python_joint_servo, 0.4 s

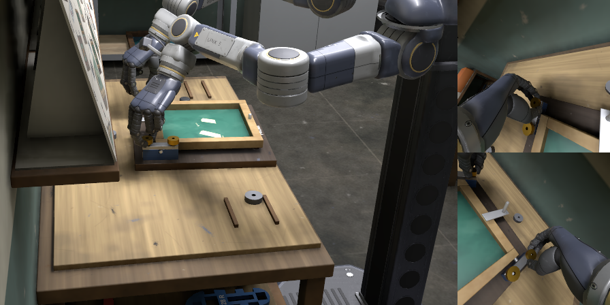R joints 47 90 -94 92 71 -53 32, 571 -166 78, 0 0 -100, 94 34 0, 15, tips 13 31 124, 24 62 126, 6 61 125, -10 41 58, -21 40 52. L joints 16 88 -91 77 51 -96 100, 589 96 79, 0 0 -100, -77 -64 -1, 16, tips 16 -30 124, 23 -60 125, 6 -62 125, -10 -41 58, -22 -40 53. Torso joints 505. Base. Camera 734 1411 727, -22 -86 -46, -98 22 5
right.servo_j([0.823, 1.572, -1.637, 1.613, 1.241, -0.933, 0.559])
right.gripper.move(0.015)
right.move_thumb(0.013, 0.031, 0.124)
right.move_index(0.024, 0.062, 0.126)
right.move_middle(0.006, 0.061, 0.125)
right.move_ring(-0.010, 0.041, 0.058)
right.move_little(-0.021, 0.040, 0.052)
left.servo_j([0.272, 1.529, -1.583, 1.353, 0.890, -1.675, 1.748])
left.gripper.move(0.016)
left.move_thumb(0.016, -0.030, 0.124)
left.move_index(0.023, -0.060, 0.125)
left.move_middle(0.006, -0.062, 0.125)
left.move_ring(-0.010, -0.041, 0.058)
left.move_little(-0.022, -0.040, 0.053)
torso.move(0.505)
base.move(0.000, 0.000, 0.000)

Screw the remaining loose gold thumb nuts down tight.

right.servo_j([0.746, 1.500, -1.588, 1.663, 0.947, -1.195, 1.040])
right.gripper.move(0.000)
right.move_thumb(0.021, 0.062, 0.111)
right.move_index(0.021, 0.044, 0.119)
right.move_middle(0.006, 0.049, 0.120)
right.move_ring(-0.010, 0.042, 0.056)
right.move_little(-0.021, 0.041, 0.051)
left.servo_j([0.538, 1.530, -1.605, 1.540, 0.968, -1.183, 1.072])
left.gripper.move(0.001)
left.move_thumb(0.017, -0.058, 0.113)
left.move_index(0.022, -0.046, 0.120)
left.move_middle(0.005, -0.047, 0.119)
left.move_ring(-0.010, -0.042, 0.056)
left.move_little(-0.021, -0.041, 0.051)
torso.move(0.509)
